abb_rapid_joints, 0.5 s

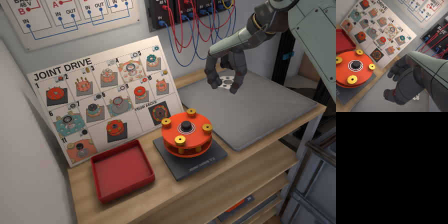R joints 20 37 83 16 -87 -24, 754 -162 185, 0 0 -100, 99 15 -1, 34, tips 20 29 148, 30 82 150, 8 83 150, -14 49 79. Torso joints 664. Base. Camera 407 225 504, 69 -39 -62, -56 -82 -11
MoveAbsJ [19.6,37.2,82.9,16.3,-86.9,-24.2], vmax, fine, tool0;
g_MoveTo 34.4;
Set_thumb [19.5,29.2,148.4];
Set_index [30.2,82.3,150.1];
Set_middle [7.9,83.0,149.8];
Set_ring [-13.8,48.8,79.2];
Set_torso [663.8];
Set_base [0.0,0.0,0.0];

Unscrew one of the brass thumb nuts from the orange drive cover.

MoveAbsJ [14.4,36.7,83.7,16.4,-86.8,-23.5], vmax, fine, tool0;
g_MoveTo 34.6;
Set_thumb [19.7,28.4,148.8];
Set_index [30.2,82.6,150.2];
Set_middle [7.9,82.6,149.9];
Set_ring [-13.8,48.8,79.3];
Set_base [0.0,0.0,-4.2];
